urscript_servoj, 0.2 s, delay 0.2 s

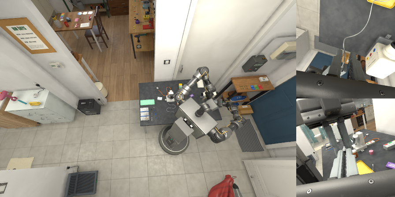R joints 75 13 -107 60 -10 79 -120, 500 29 291, -63 78 -5, 78 62 -9, 5. L joints 115 11 -125 122 -42 -11 -14, 472 52 286, 24 -24 -94, 49 87 -10, 16. Torso joints 870. Base. Camera -541 -51 1779, 25 38 -89, 80 -60 -3
servoj([1.3021, 0.2344, -1.8620, 1.0391, -0.1818, 1.3854, -2.0986]) # right
rq_move(243) # right
servoj([2.0024, 0.1910, -2.1896, 2.1213, -0.7342, -0.1964, -0.2400]) # left
rq_move(218) # left
set_torso([0.870])
set_base([0.000, 0.000, 0.0000])

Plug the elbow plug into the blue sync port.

servoj([1.3030, 0.2376, -1.8596, 1.0458, -0.1847, 1.3717, -2.0951]) # right
rq_move(255) # right
servoj([2.0801, 0.2625, -2.1797, 2.2098, -0.7174, -0.2026, -0.2660]) # left
set_torso([0.869])
set_base([0.000, 0.000, -0.0002])
